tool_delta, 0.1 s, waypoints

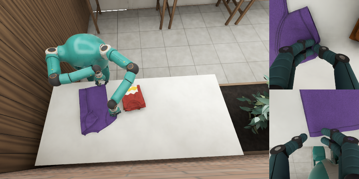R -341 1107 594, -5 100 -2, -99 -5 -11, 30, tips 0 -24 145, 12 23 146, -12 23 147. L -209 1146 315, -6 100 -3, 97 6 22, 0, tips 0 6 143, 12 -7 145, -12 -6 145. Base. Camera 1963, -3 90 43, 100 4 0

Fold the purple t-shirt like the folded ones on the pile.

R499498510500500501499t500501500i500499500m500499500 L500500501500500500501t500493496i500507498m500507497 B500500500
